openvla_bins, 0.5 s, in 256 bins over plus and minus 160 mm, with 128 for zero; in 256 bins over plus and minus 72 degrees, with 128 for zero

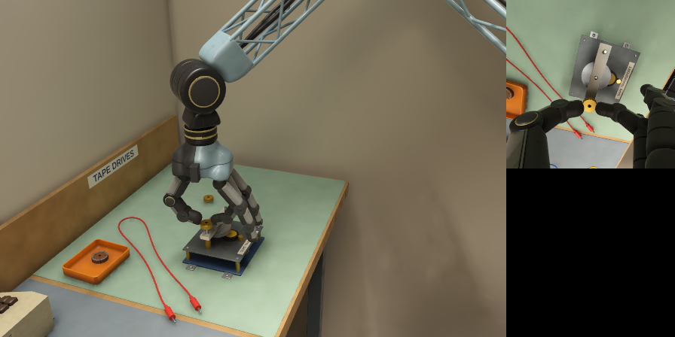R -90 106 971, 2 90 43, 99 4 -14, 17, tips 0 -23 158, 30 95 176, 0 18 160, -30 94 176. Camera 610, -2 -90 -43

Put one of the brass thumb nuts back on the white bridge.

128 133 130 128 128 128 23 128 123 131 128 128 128 128 136 132 128 128 128
